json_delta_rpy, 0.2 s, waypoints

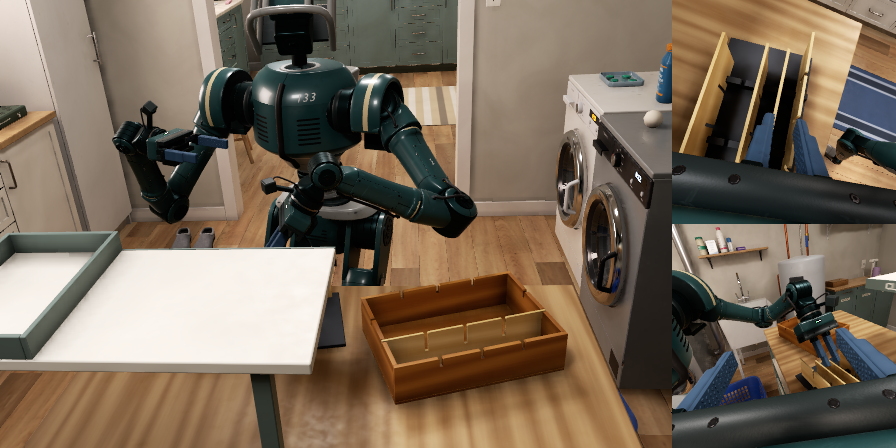R 354 -67 1177, -4 100 -7, 100 5 9, 110. L 451 124 1008, 31 -52 -80, -87 -49 -2, 22. Base. Camera 1417 771 1632, -80 -41 -44, -42 90 -7

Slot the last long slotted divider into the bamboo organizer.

{"right": {"position": {"x": 0.0, "y": -0.1, "z": 0.0}}, "left": {"position": {"x": -3.0, "y": -37.8, "z": -7.0}, "rotation": {"roll": -0.2, "pitch": 0.5, "yaw": -1.0}}}
